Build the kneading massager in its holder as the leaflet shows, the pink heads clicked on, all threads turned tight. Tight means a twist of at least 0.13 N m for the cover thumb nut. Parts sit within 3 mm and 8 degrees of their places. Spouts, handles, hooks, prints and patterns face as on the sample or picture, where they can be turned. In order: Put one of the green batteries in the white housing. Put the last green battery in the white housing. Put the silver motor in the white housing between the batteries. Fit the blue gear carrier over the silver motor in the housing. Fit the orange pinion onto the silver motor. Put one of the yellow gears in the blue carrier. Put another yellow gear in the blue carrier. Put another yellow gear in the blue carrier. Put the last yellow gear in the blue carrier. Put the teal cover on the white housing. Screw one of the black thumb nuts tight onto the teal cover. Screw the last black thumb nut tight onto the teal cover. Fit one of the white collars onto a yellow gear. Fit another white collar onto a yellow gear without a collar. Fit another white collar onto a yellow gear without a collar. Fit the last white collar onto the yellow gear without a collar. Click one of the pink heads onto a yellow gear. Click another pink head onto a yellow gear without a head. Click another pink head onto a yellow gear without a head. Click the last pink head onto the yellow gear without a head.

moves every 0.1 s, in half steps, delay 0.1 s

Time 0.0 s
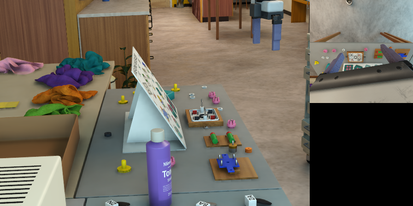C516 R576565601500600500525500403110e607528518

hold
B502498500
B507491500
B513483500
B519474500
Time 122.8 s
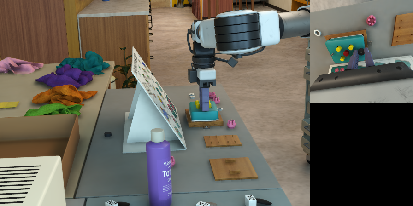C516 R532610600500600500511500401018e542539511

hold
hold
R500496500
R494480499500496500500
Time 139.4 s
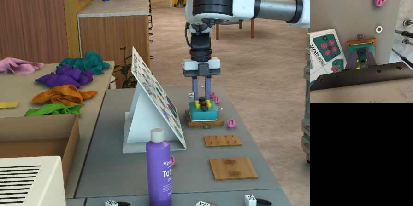C516 R532610622500600499595500532026e532523536

R500500500500386500500
R500500500500386502500
R500500500500384502500
R500500500500384500500
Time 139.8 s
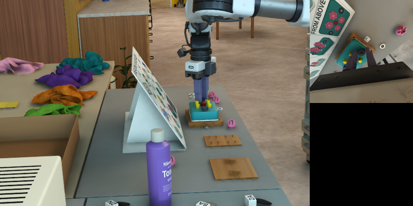C516 R532610622500600499543501590026e532522537

R500500500500386500500e500498502
R500500500500386500500
R500500500500386502500
R500500500498386502500
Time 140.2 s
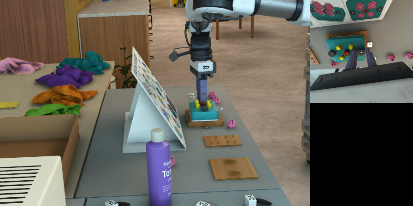C516 R532610622501600499464501593026e532520537

R500500500498386500500
R500500500500396500484
R500500500500444500500
R502500500500502500500
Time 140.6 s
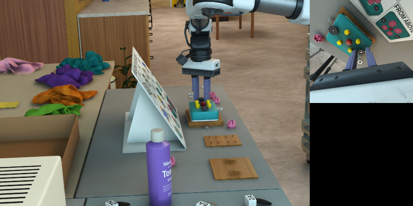C516 R531610622500600499413501549026e532519538

R500500500500558500500
R500500500500594500500
R500500500500612498500
R500500500500616498500
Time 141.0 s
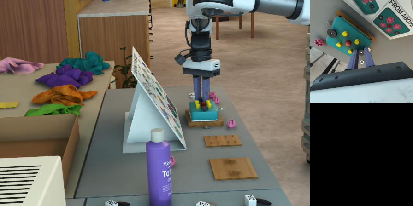C516 R532610622500600499438501578018e532520538

R500500500500616498500
R500500500500614498500
R500500500500614498500
R500502500500614498500
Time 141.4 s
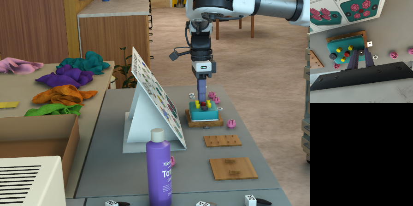C516 R532610622500600499504501600018e532521537

R500502500500614498500
R500500498500614498500
R500500498500614498500
R500500500500616498500
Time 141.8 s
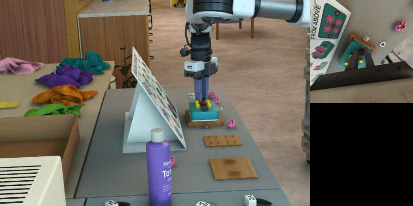C516 R532610622500600499581500558018e532524536

R500500500500616498500
R500500500500614500500
R500500500500614500500
R500500500500614498500
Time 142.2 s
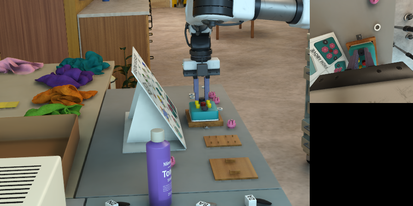C516 R532610622500600499598500482018e532525536

R500500500500616498500
R500500500500616498500
R500502500500614498500
R500502500500614498500
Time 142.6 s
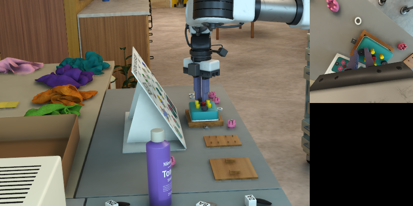C516 R532610622500600500554500416018e532526535

R500502500498614498500
R500502500498614498500
R500500500500614498500
R500500500500616498500
